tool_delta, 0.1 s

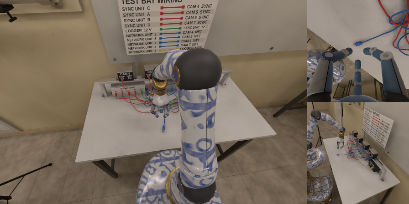R 45 604 416, 6 97 -22, 90 4 42, 32, tips 0 -24 147, 21 12 146, -21 12 147. Base. Head -8 50. Camera 1524, 0 77 64, 100 0 0

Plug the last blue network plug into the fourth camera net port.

R489516520506502529501t500500500i500500500m500500499
